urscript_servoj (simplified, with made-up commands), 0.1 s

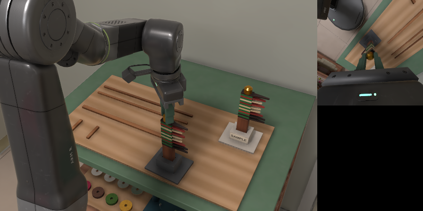R joints 3 21 93 0 66 51, 470 -86 1032, 0 0 -100, 81 59 0, 22. Torso joints 447. Base. Camera -165 -300 1655, 70 26 -66, 31 -95 -4
servoj([0.0504, 0.3588, 1.6316, 0.0021, 1.1493, 0.8909])
rq_move(204)
set_torso([0.447])
set_base([0.000, 0.000, 0.0000])

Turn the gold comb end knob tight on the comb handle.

servoj([0.0505, 0.3591, 1.6326, 0.0020, 1.1484, 1.0479])
rq_move(212)
